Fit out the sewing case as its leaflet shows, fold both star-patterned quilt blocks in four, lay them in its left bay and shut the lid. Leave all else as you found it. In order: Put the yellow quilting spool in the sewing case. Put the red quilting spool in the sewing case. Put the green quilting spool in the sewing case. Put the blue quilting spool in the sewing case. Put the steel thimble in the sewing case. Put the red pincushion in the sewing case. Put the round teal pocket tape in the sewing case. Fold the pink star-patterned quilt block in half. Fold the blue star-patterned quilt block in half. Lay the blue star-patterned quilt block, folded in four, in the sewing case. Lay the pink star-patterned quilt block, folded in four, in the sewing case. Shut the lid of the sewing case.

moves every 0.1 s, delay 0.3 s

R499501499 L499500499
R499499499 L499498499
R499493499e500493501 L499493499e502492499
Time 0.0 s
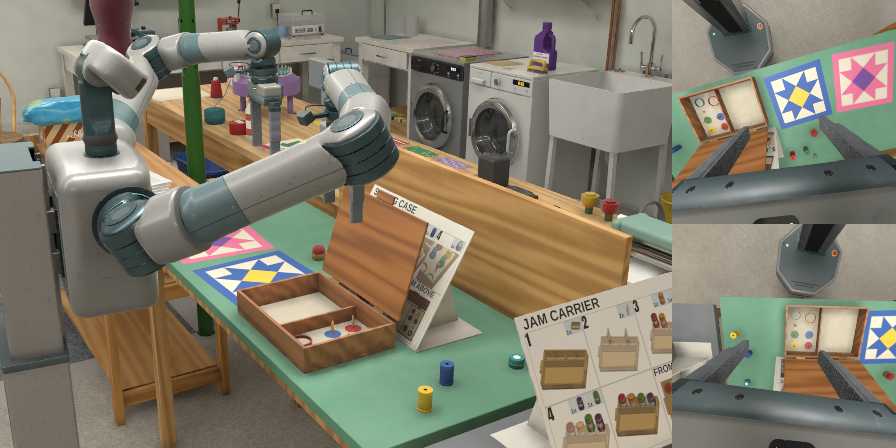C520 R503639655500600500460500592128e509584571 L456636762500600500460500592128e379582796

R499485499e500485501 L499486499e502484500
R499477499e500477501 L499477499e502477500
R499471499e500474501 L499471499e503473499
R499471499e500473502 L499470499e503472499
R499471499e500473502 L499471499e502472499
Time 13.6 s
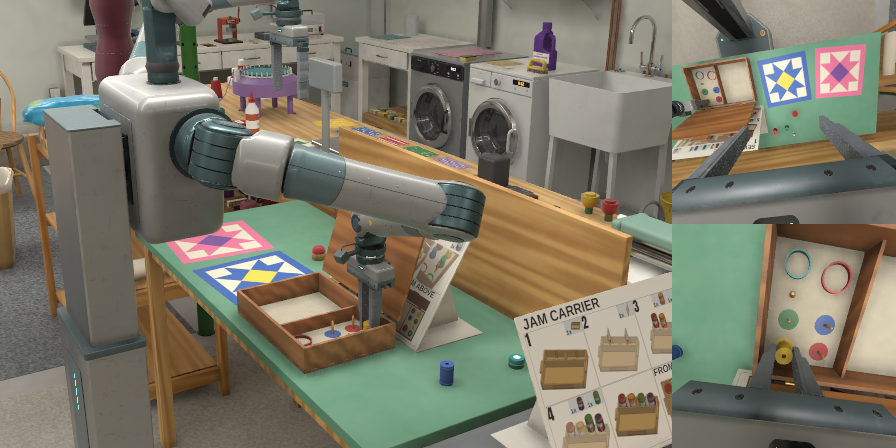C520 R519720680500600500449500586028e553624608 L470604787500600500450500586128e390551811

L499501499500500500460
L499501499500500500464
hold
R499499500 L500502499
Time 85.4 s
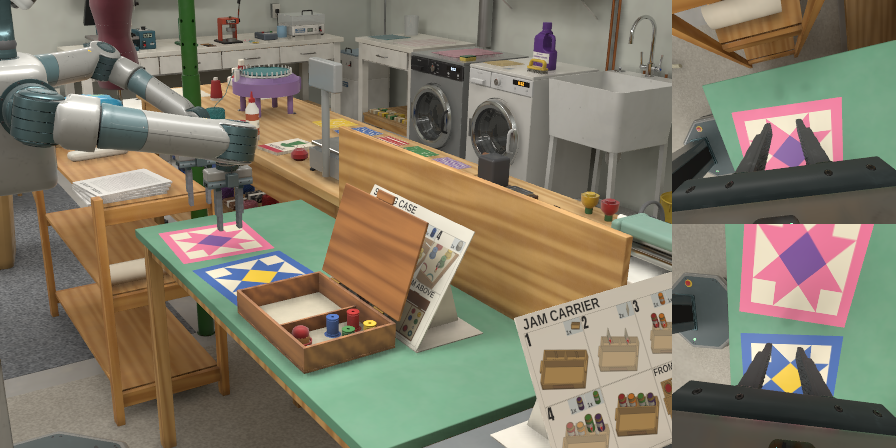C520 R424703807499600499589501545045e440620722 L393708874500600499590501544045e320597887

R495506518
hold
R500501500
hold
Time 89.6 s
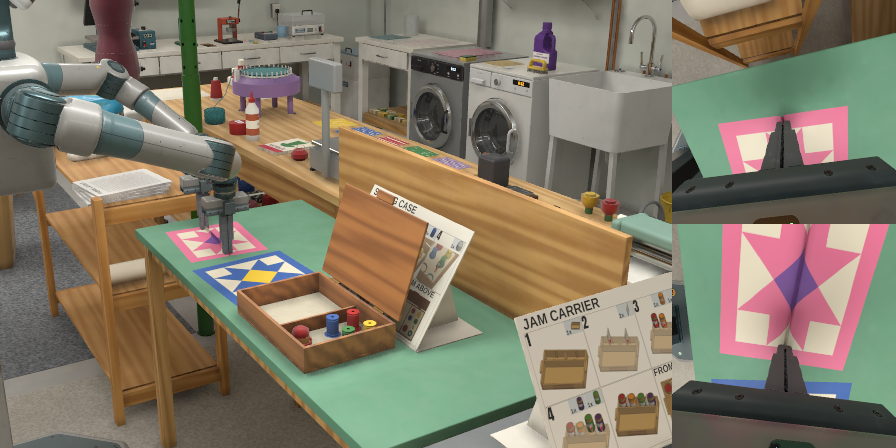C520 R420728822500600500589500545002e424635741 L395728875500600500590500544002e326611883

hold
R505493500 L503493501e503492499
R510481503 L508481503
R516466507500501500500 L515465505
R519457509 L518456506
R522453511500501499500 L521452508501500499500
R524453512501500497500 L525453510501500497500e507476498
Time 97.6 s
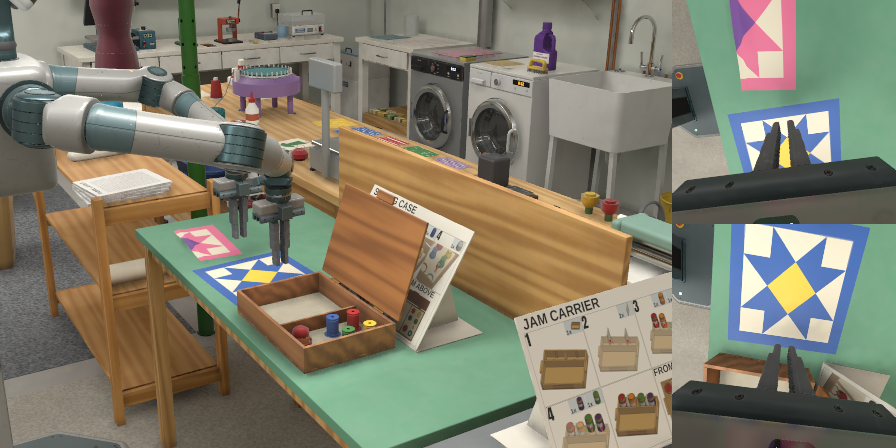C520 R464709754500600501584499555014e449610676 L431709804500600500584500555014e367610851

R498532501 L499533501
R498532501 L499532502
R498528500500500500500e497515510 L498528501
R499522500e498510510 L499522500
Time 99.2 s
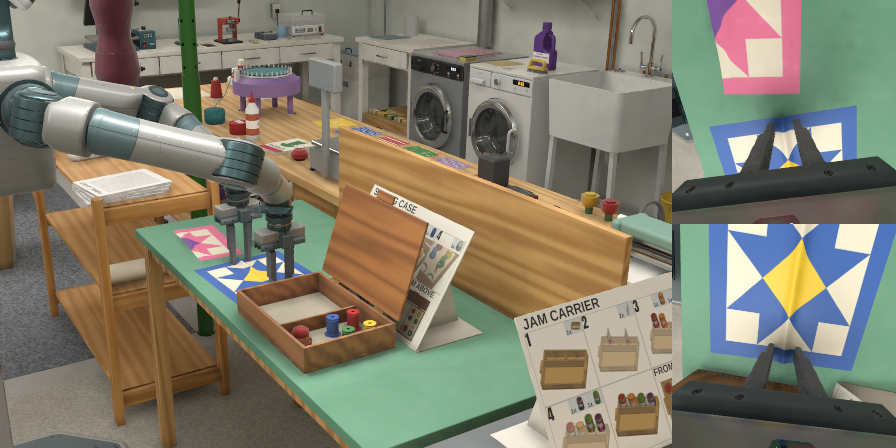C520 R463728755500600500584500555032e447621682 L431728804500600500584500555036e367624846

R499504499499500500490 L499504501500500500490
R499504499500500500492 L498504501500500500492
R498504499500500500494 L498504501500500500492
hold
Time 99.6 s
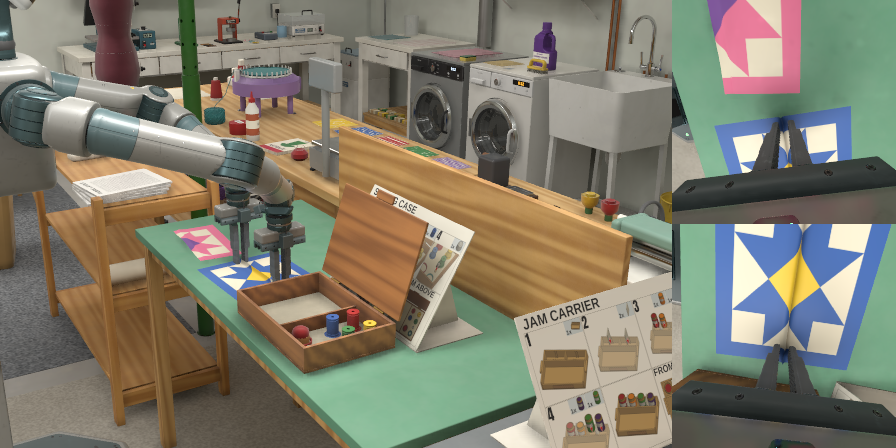C520 R464728755500600500584500555012e447621682 L431728804500600500584500555015e367624846

R498504499500500500495 L499504500501500500495
hold
hold
hold
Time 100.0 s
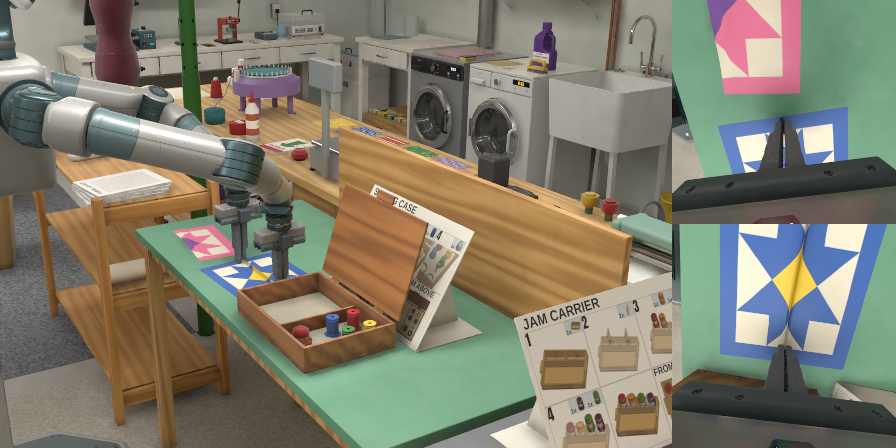C520 R463728755500600500584500555002e447621682 L431728804500600500584500555002e367624846

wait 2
R503493502 L503493503e503492499
R507481506 L508482505
R513466511499499500500 L514466508499500500500
R516457513 L517457509
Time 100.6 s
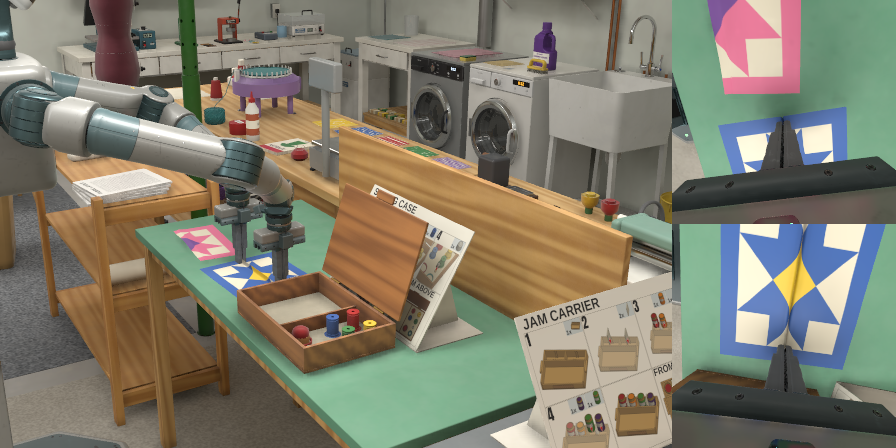C520 R463728755500600500584500555002e447621681 L431728804500600500584500555002e367624846

R519453515500500499500 L520452513500500499500
R522453517501500498500 L523453514501500498500e506472499
R525455518502500496500 L526455516503500496500e506471498
R525457518503500495500 L526457517504500495500e505473498
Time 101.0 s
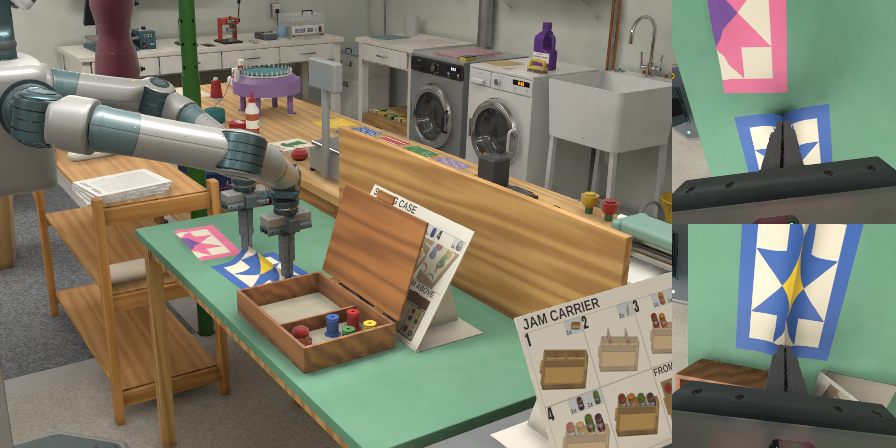C520 R468716759500600500583500555002e448616683 L437716807500600500584500555002e368618847

R522462515505500493500 L521463514505500493500e503476500
R514471510506500491500 L514471510506500491500
R499492499506500490500 L498491499506500490500
R483511489506500491500 L483512489506500491500
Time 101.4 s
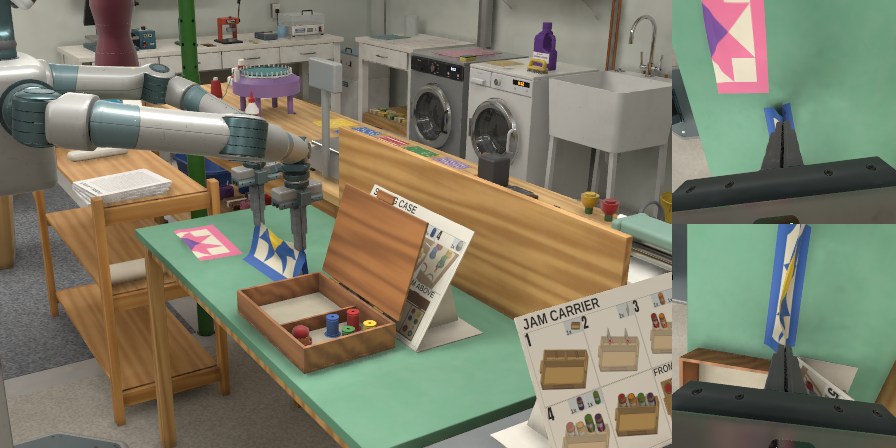C520 R477701765504600502583495555002e449608686 L446700813505600503583494555002e370608847

R473524483505500492500 L473524483505500492500
R470527481505500493500 L471527482504500493500
R470527482505500494500 L470527482503501494500
R470527481504500495500 L470527482503500495500e498512501
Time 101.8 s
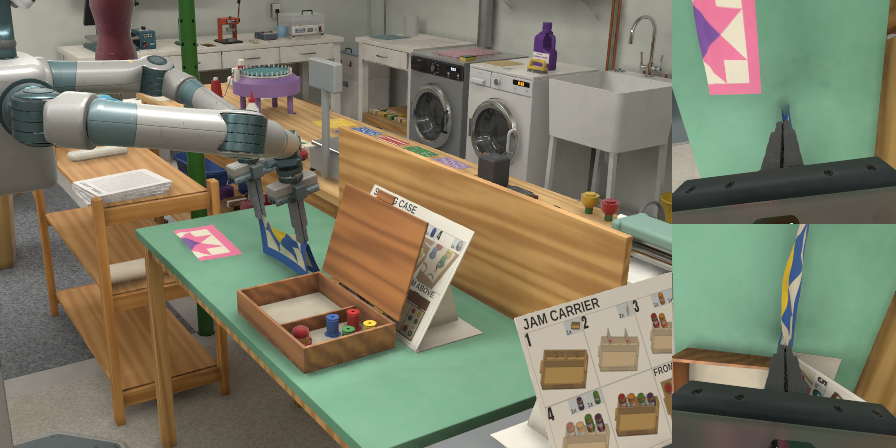C520 R475699763517598510582480554002e449606677 L444699811517598511582480554002e368603851

R471526482504500495500 L470528482503500495500
R472526481503500495500 L471527483504500495500
R472527481504500495500e494518482 L471526483504500495500
R472526481504500495500 L471526483504500495500
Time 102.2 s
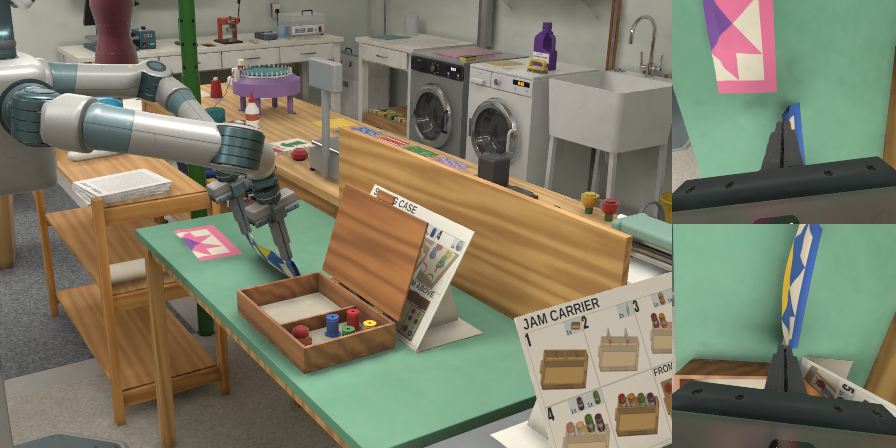C520 R465709757524596515580472553002e448612668 L434709805524596515580472553002e366608852

R471526482504500495500 L472526482503500495500
R472525482503500495500 L472526482503500495500
R474524483503500495500 L474524483503500495500
R478520485503500496500 L477521486503500495500
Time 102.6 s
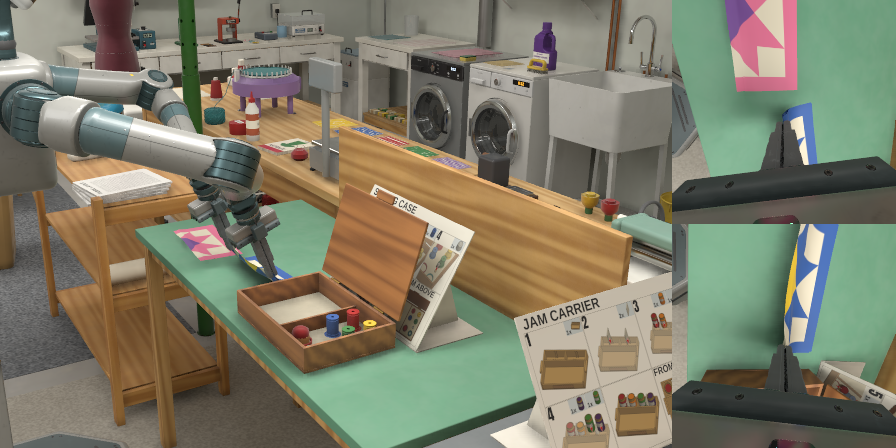C520 R456718750530593520578464551002e445619661 L424718799530593520578464551002e366615850

R485513491502500497500 L485513492
L493506496
L497502500
hold
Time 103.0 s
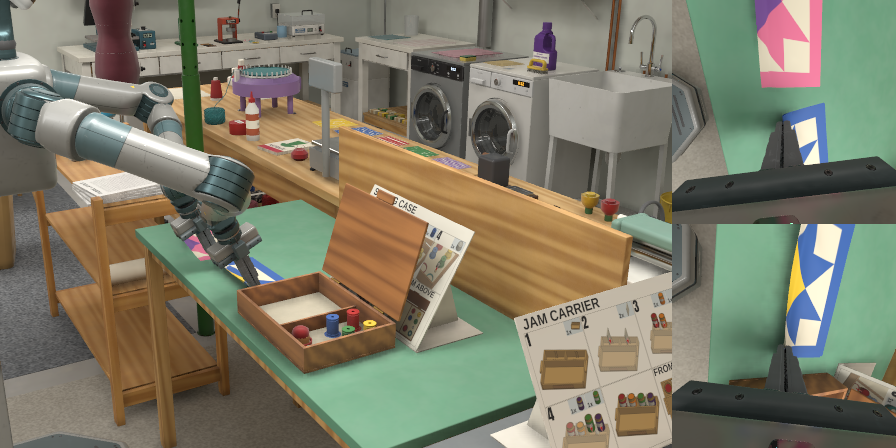C520 R449725745534591522576459550002e443625657 L417725794535591522576459550002e366622848

hold
R499500500
R499500500500500500512 L499500500500500500512
Le502496499
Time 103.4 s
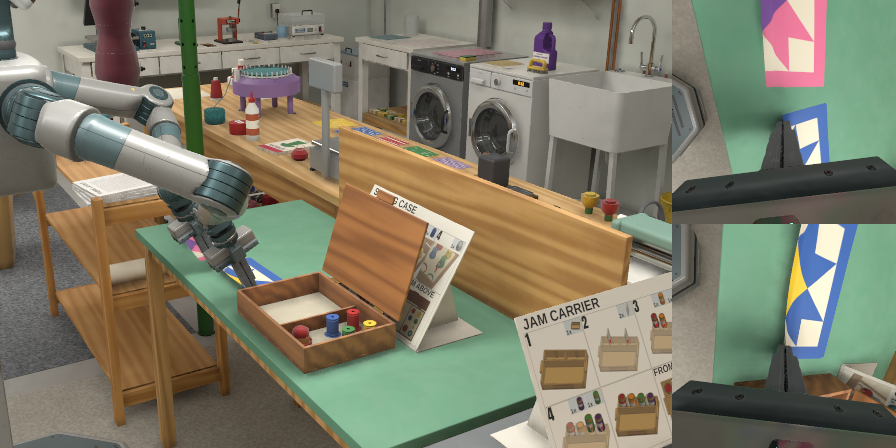C520 R448725745535591523576459550002e442627656 L416726794535591523576458550002e366624848

hold
hold
R497500499 L497500499
R490498494 L490498494
R482493488e499496491 L481493489
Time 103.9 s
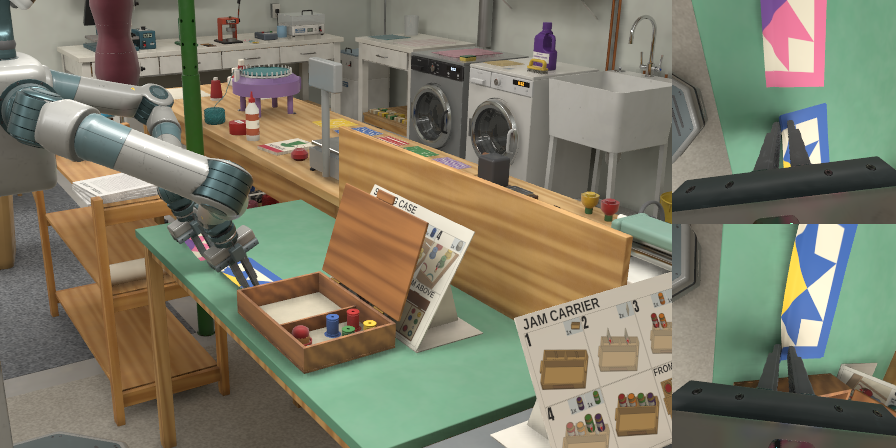C520 R448725745535591523576459550014e442627656 L416725794535591523576458550014e366623848

R479481487e500489489 L479481487
R482470490500499499500 L481469491500499500500
R488469499498495500500 L487468502499495500500
R492477506496489501500 L490476512497489501500
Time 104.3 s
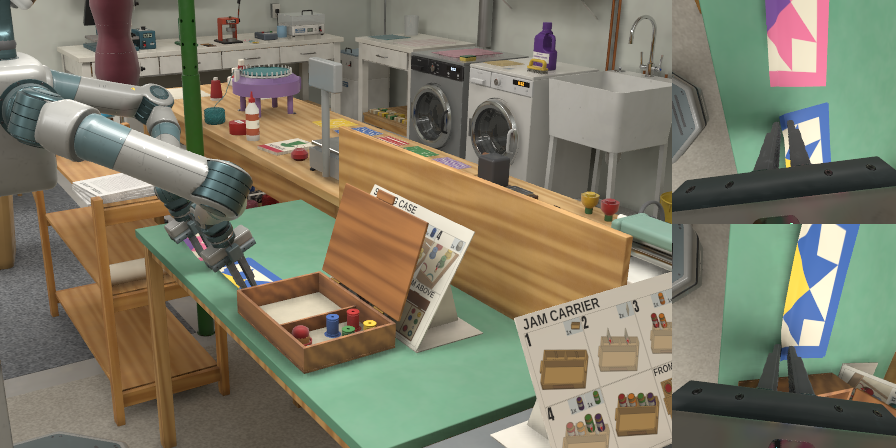C520 R445725743535591523576459550014e441626654 L413725792535591523576458550014e366623848

R496486513495484501500 L492486522495483501500
R497492515494480501500 L493493528493480502500e482494524
R497495516493479501500 L493497531493478502500e480496525
R497496517493478501500 L492498531493478502500e479497524
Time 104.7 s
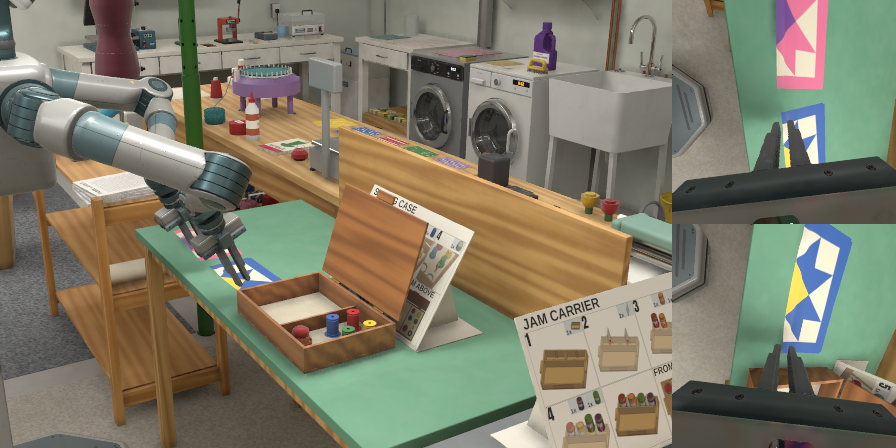C520 R440715741533591523573459555014e442621652 L408714791534591523573459554014e365618850

R497498518493478501500 L492498530493478502500
R498498517493478502500 L492498530493477502500
R498498517493478502500e508479527 L493498530493477502500
R498498517493478502500 L493499531493477502500
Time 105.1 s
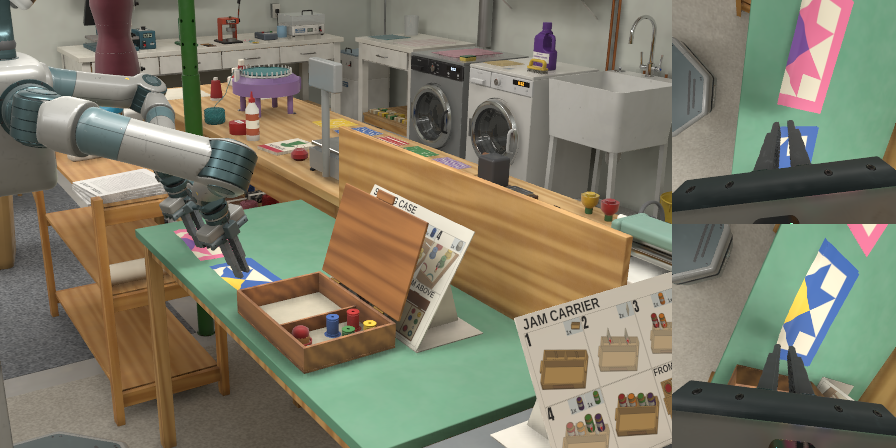C520 R440712747526594523557465574014e445615657 L406712802525594523557466574014e359617859

R497498518494478501500 L493499530493478501500
R498498517493478501500 L493499530493478501500
R498498516493477501500 L492498530493478502500
R498498516493477502500 L493497530493478502500e477497517
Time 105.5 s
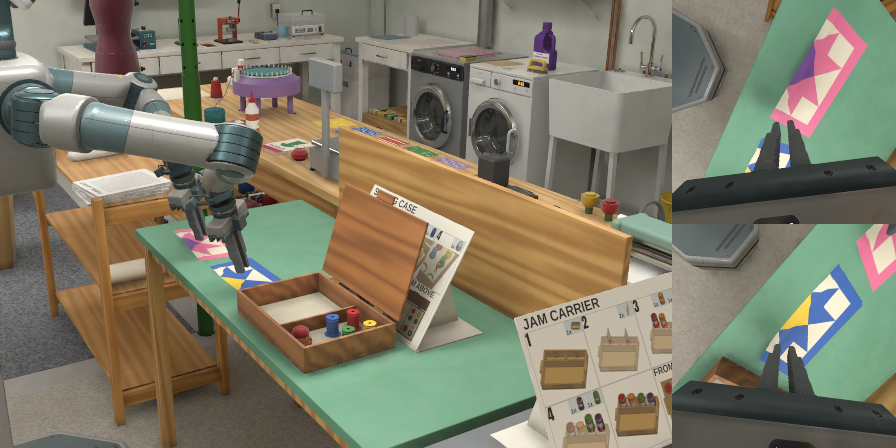C520 R439711753518596521535473590014e448608666 L403711812517596521535475590014e351617866

R498498517493478502500 L493498530493478502500e477495517
R498498516493478501500 L494498529493478502500
R498498516494478501500 L494498529493477502500
R498498516494478501500 L494497529493477502500
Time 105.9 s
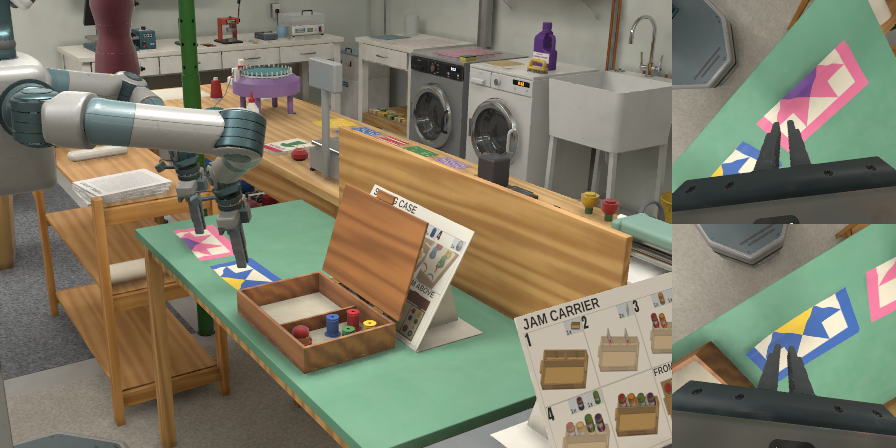C520 R439711759511598517509482598014e449603676 L401710823509598515509484598014e342618873

R498498516493478502500 L494498529493477501500
R499498516493478501500 L494498528493479501500
R499497516493478501500 L494498524494481501500
R499498515494478501500e497493531 L495498519495485501500
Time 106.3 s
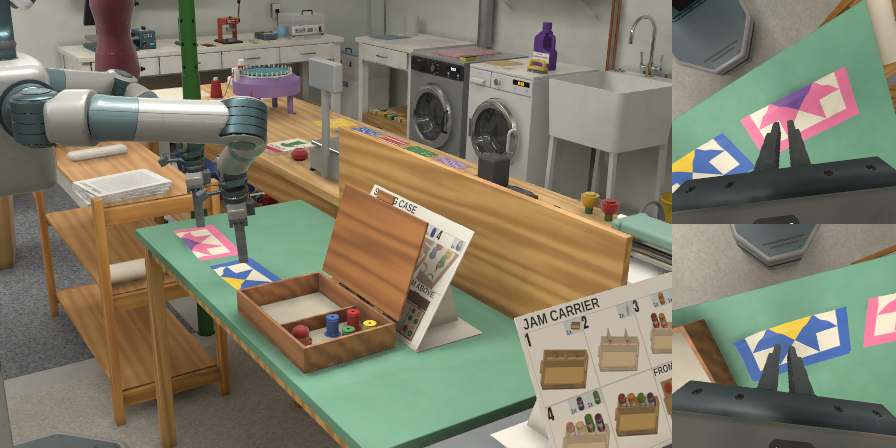C520 R438710765505599512483490598014e450599686 L399710834503600508482492598014e333617878

R499498513495481501500e497495528 L497499511497491501500
R499499509496485501500e497498521
R499500505497491500500
hold
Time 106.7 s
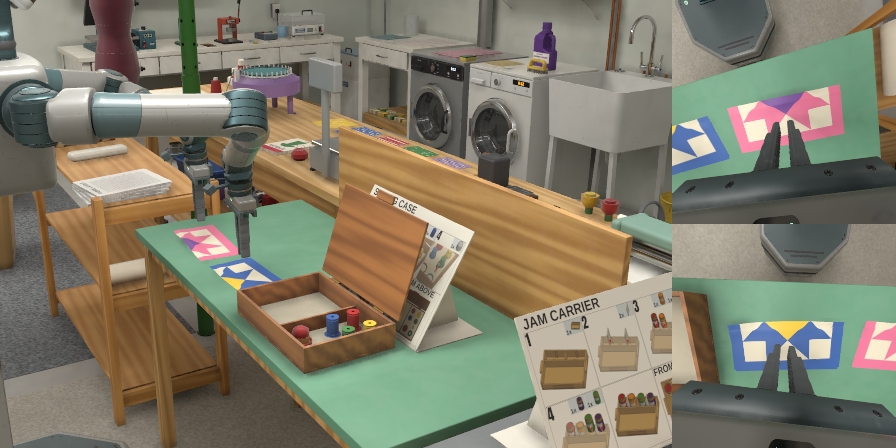C520 R438709771502600504457497590014e449597697 L397709843501600501459500591014e326617882

R499500500
hold
hold
L499501499
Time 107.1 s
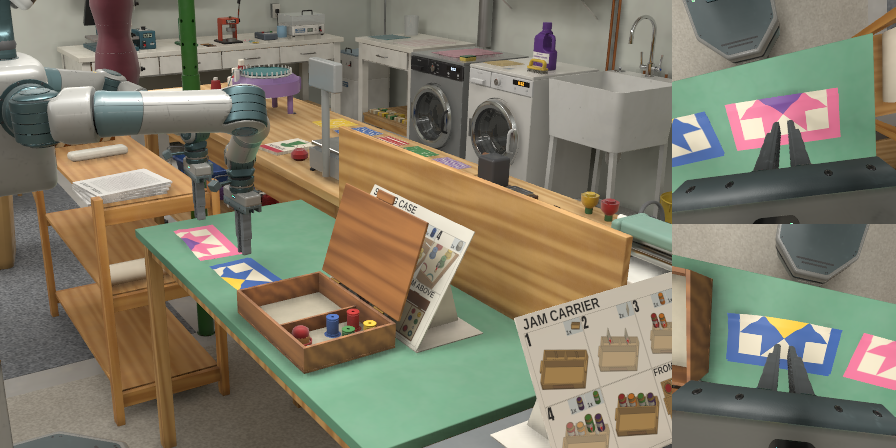C520 R438709774501600500445501583014e448596702 L397708844500600500456500590014e325617883

hold
L499501498
R500500498
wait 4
R499509499500501500540 L499509499500500500540
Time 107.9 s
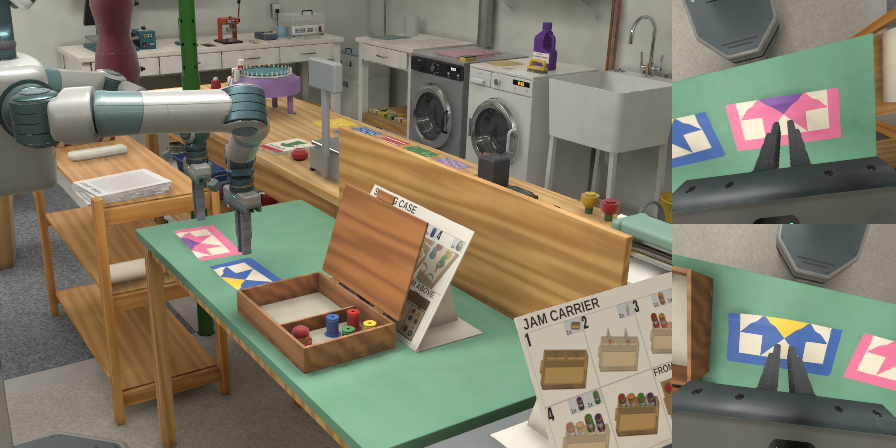C520 R438708773501600500445501583014e448596702 L397709844500600500456500590014e325617883

R499519499500501501540 L499518498500500500540
R498529499500501501540 L498528498500500500540
R498533499500501501522 L499531498501499500533e505514494
R498533498 L498533499e506514493
R499531498 L498530498
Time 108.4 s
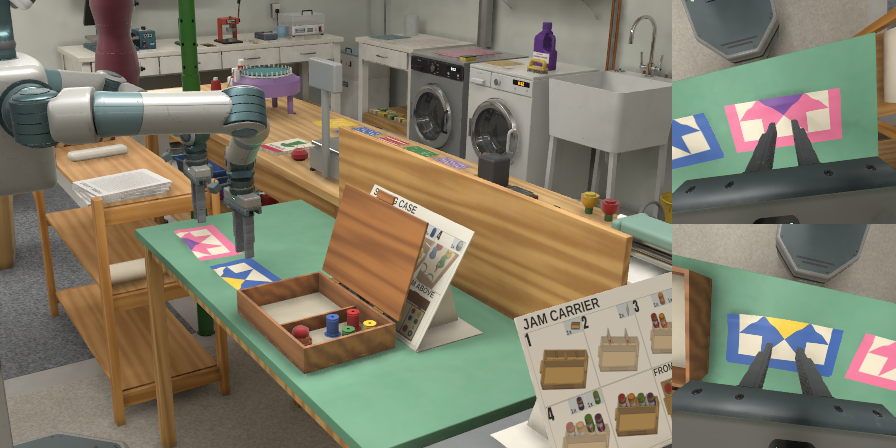C520 R438711773500600500445500584054e448598702 L397711844500600500456500590043e325619882

R499525498 L498525499500500500500
R499519499 L499519499
R499515500 L499515500
R499513500 L499512499
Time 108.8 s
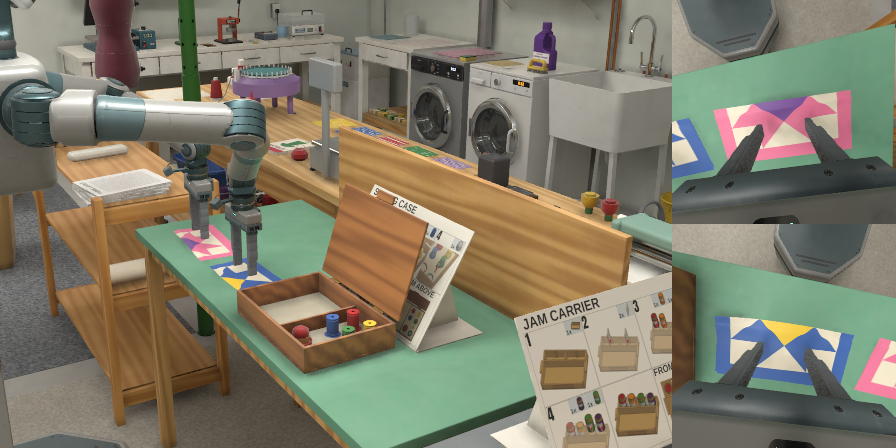C520 R438722773499600499446500584076e447606704 L397722843500600500455500589076e327624880

L500508500
hold
hold
hold
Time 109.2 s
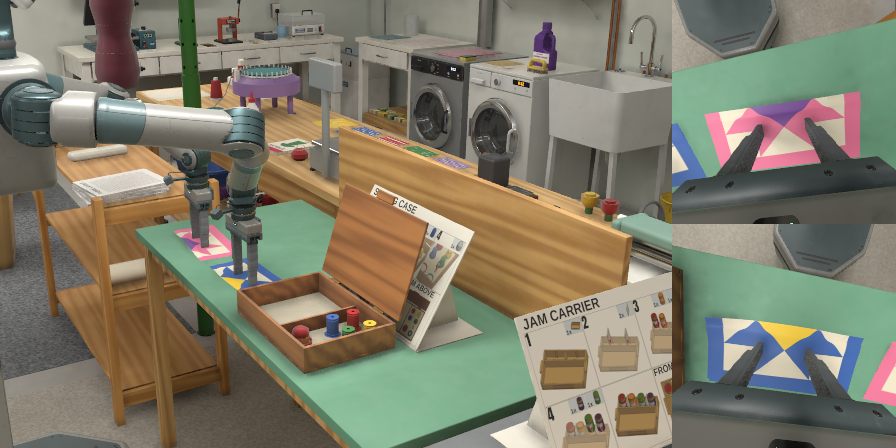C520 R438728773500600500446500584076e446610705 L397728843500600500455500590076e327627879

hold
hold
R499505498500500500497 L499505500501500500497
hold
R499505498500500500497 L499505499500500500497
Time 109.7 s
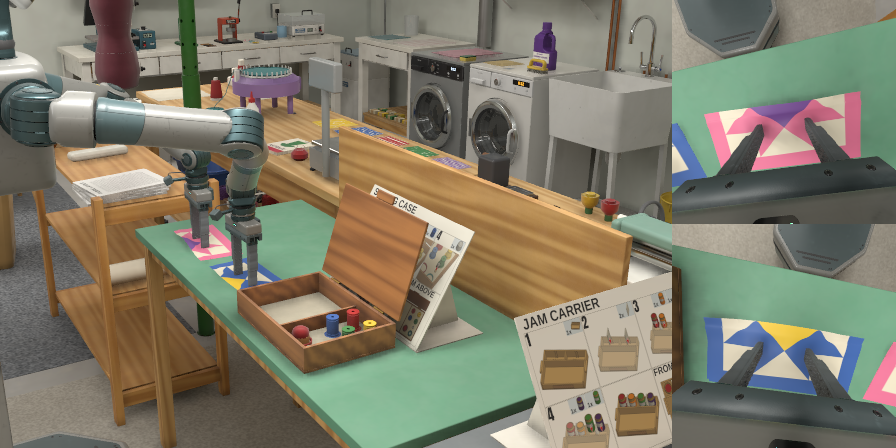C520 R438728773500600500446500584076e446611706 L397728843500600500455500590076e327628879

R499505498500500501497
R499505499500500501497 L499505500500500501497
R499505499500500500497
R498505499500500500497 L499505500500500500497
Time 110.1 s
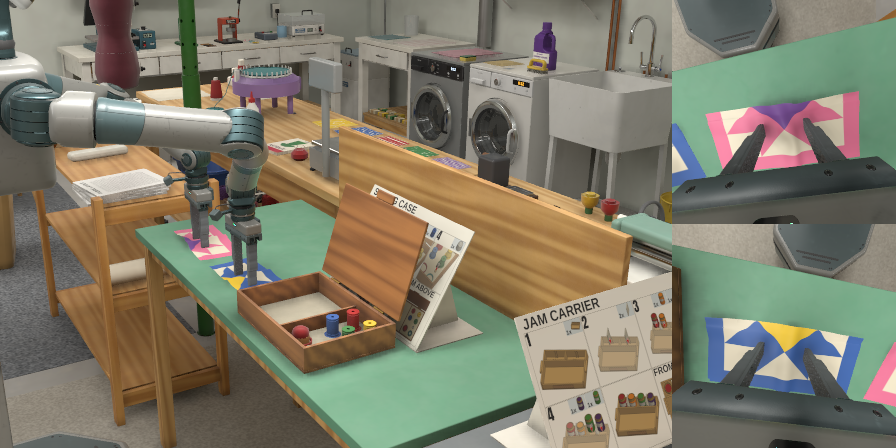C520 R438728773500600500446500584071e446610705 L397728843500600500455500590071e327628879

R498505499500500500497
R499505498500500501497 L498505500501500500497
R499505498500500501497
R499505498500500500497 L498505499500500500497
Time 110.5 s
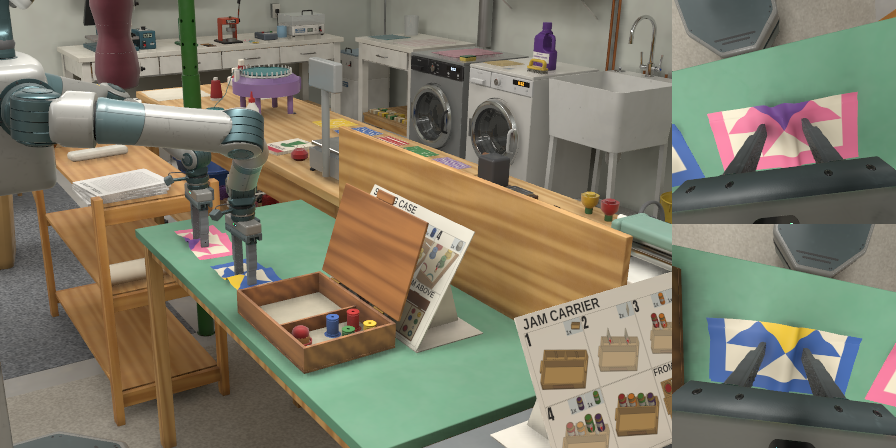C520 R438728773500600500446500584065e446611705 L397728843500600500456500590065e327628879

R499505499500500500497
R498505499500500500497 L498505500500500501497
R498505499500500501497
R499505498500500501497 L499505499500500500497
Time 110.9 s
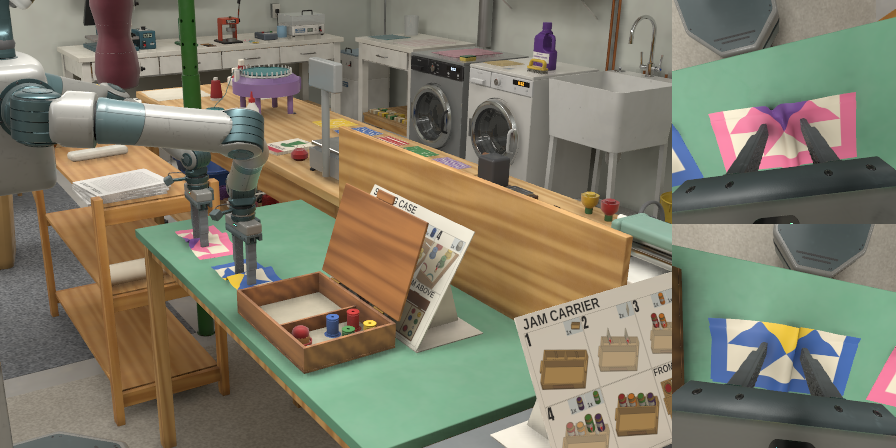C520 R438728773500600500446500584060e446611705 L397728843500600500455500590060e327628879

R499505498500500500497
R499505498500500500497 L498505499501500500497
R498505499500500500497
R499505499500500501497 L498505499500500501497
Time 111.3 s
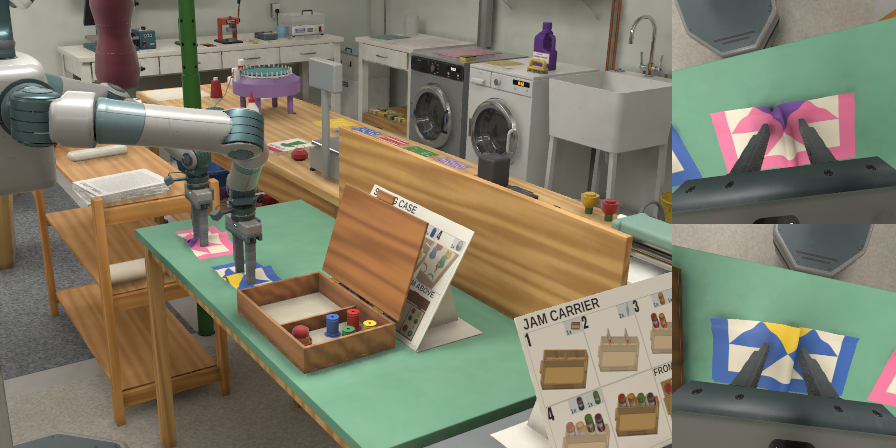C520 R438728773500600500446500584054e446611705 L397728843500600500455500590054e327628879

R499505499500500501497
R499505498500500500497 L498505500500500501497
R498505498500500500497
R498505499500500500497 L498505500500500500497
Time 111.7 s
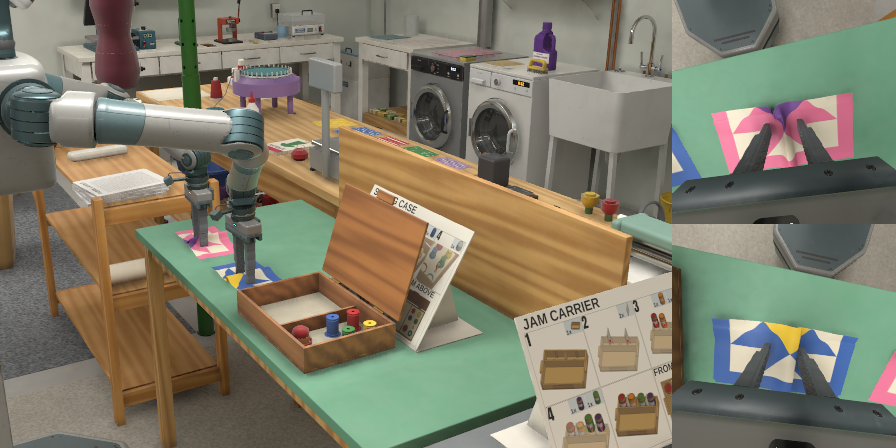C520 R438728773500600500446500584049e446611705 L397728843500600500455500589048e327628879

R498505499500500501497
R499505499500500500497 L498505500501500500497
R499505498500500500497
R499505498500500500497 L499505499500500500497
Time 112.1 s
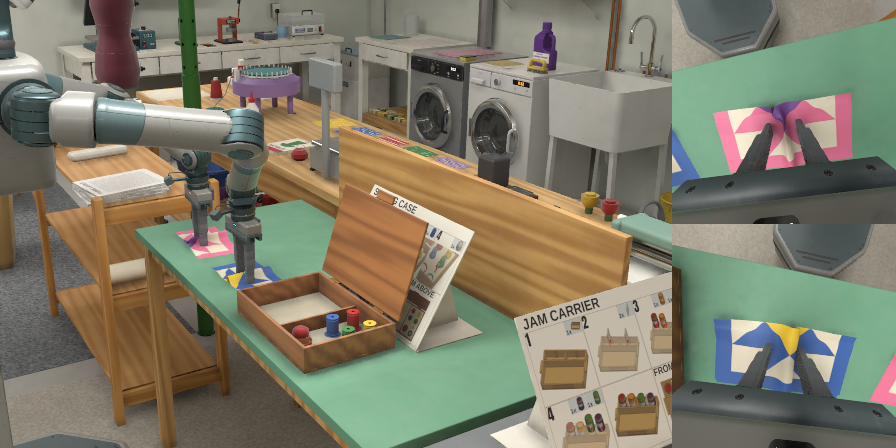C520 R438728773500600500446500584043e446611705 L397728843500600500455500589043e327628879

R499505498500500501497
R499505499500500501497 L498505500500500501497
R499505499500500500497
R498505499500500500497 L498505500500500501497
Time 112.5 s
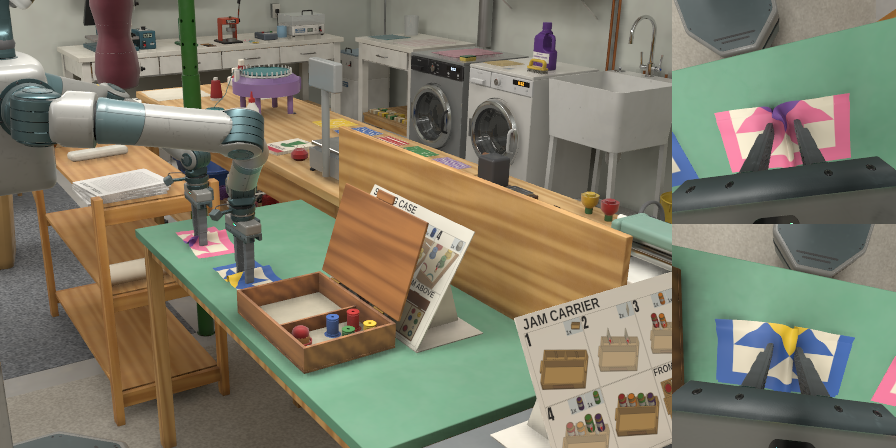C520 R438728773500600500446500584038e446611705 L397728843501600500455500589037e327628879

R498505499500500500497 L498505500500500500500
R498505499500500501497 L498505500500500500497
R499505498500500500497
R499505498500500500497 L499505499501500500497
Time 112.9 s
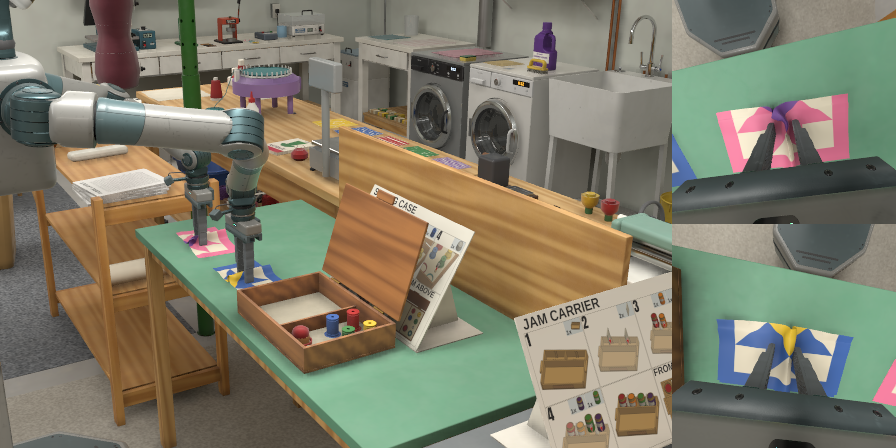C520 R438728773500600500446500584033e446611705 L397728843500600500455500589032e327628879

R499505498500500500497
R499505499500500501497 L499505499500500500497
R499505499500500501497
R499505499500500500497 L498505500500500501497
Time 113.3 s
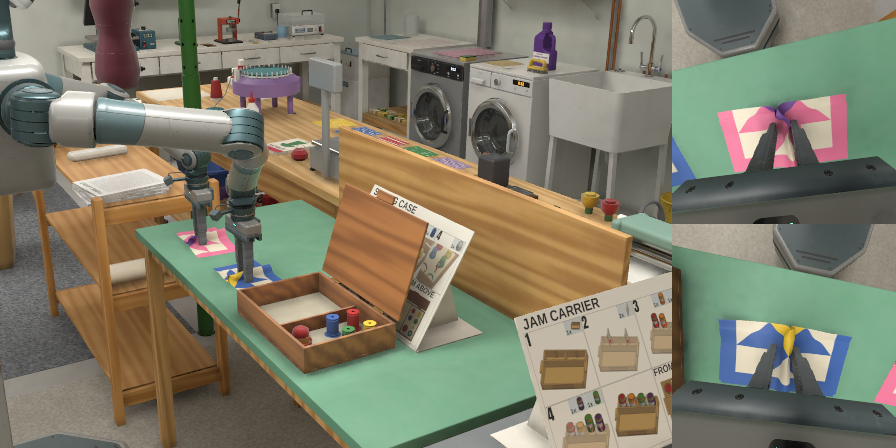C520 R438728773500600500447500585027e446611705 L397728843500600500455500589026e327628879

R499505499500500500497
R498505499500500500497 L498505500500500500497
R498505499500500500497 L498505500500500500500
R498505498500500500497 L498505500500500500497
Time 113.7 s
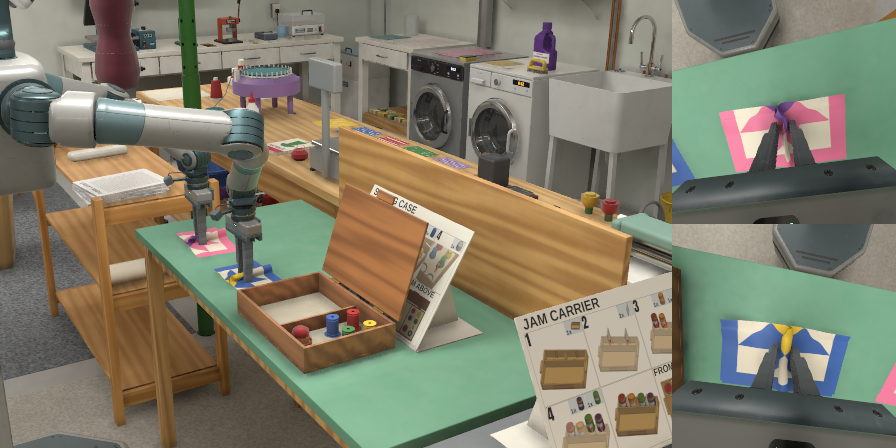C520 R438728773500600500447500585022e446611705 L397728843500600500455500589021e327628879

R499505498500500501497
R499505498500500501497 L499505499500500501497
R499505498500500500497
R499505499500500500497 L499505499500500500497
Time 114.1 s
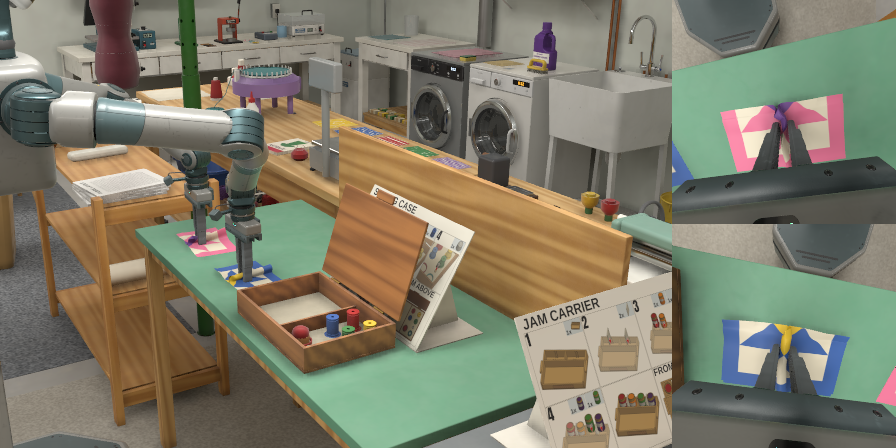C520 R438728773500600500447500585017e446611705 L397728843500600500455500589015e327628879

R499505499500500500497
R498505499500500500497 L498505500500500500497
R498505499500500500497
L498505500500500500497
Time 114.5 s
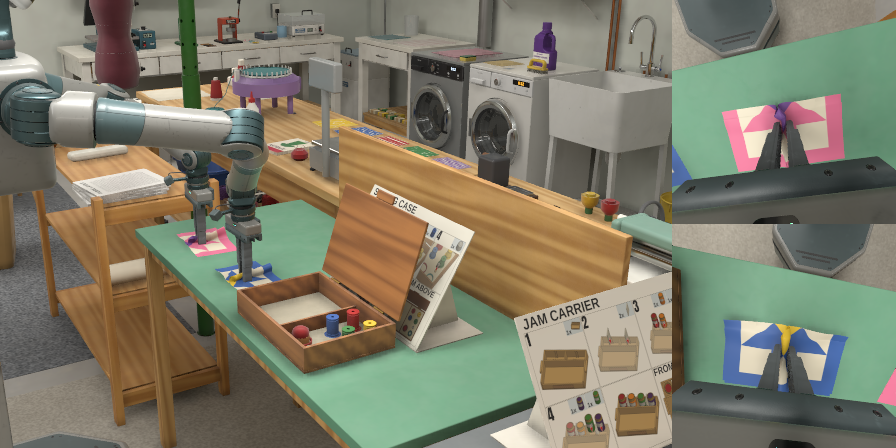C520 R438728773500600500447500585011e447611705 L397728843500600500455500589010e327628878

R499505499500499501497
hold
hold
hold
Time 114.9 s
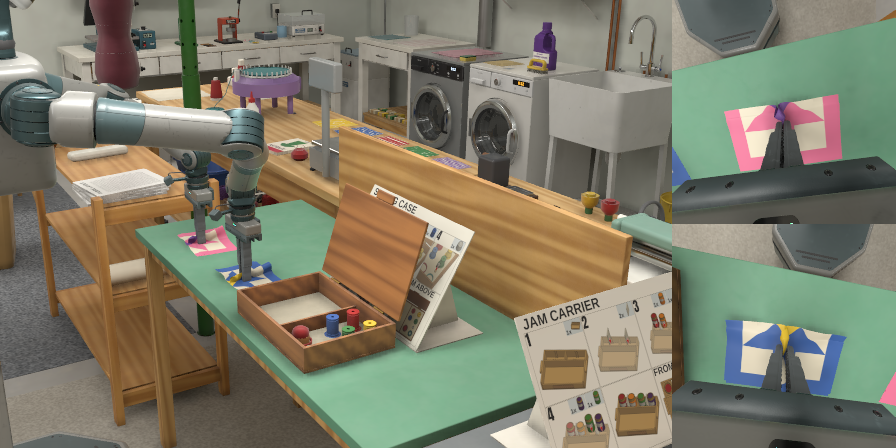C520 R438728773500600500447500585002e446611705 L397728843500600500455500589002e327628879

R499497499 L499497499
R499489499 L499488499
R499478499 L499478499
R498470499 L499470499e502481505
R499470499e503476496 L498470499
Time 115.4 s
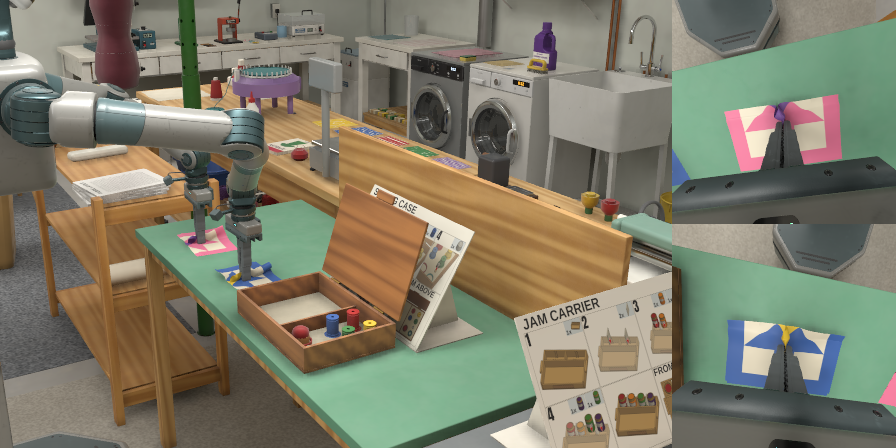C520 R438728773499600500446499584002e447611705 L397728843500600500455500589002e327628879

R499475499 L499475499
R500485499 L500485500500500501500
hold
hold
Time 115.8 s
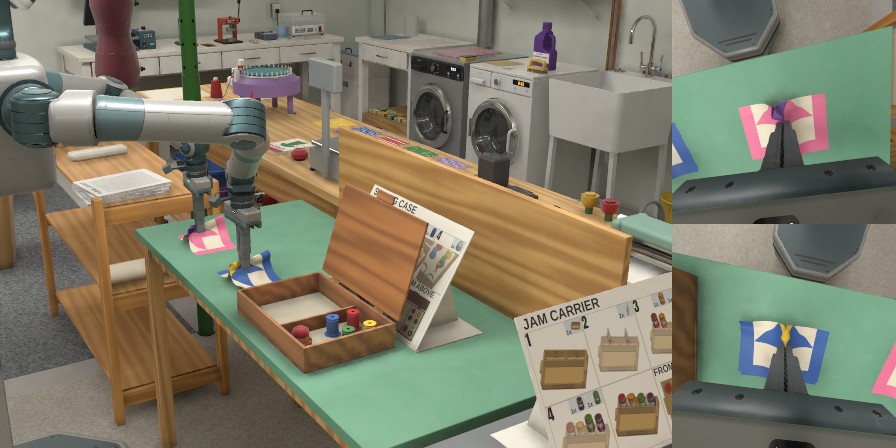C520 R438718773500600501446499584002e448604703 L397718843501600500455500589002e326622881

L499501499
hold
hold
hold
hold
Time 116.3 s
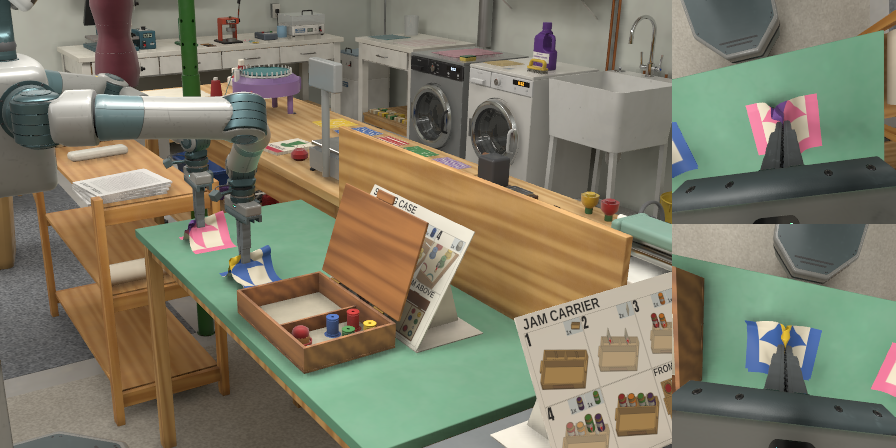C520 R438715773499600500446499584002e448601702 L397715843500600500455500589002e326620881

R499489499 L499490499
R499477499 L499478499
R499463500500501499500 L499465499
R499458499500502500500 L499460499500501500500e500476504
R499465499500508500500 L499465499500507500500
R500476499499515500500 L500474499500513500500
